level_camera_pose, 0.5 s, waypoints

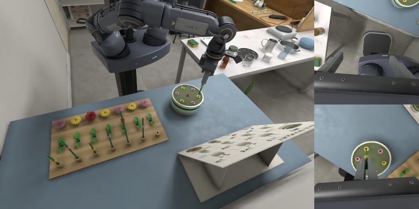R 240 444 527, 0 100 0, -41 0 -91, 5. L 193 281 840, 0 100 0, -81 0 -59, 110. Camera 632, 4 76 64, 100 -6 0
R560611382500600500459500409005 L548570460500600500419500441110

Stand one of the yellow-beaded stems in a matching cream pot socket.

R560621382500600500459500409000
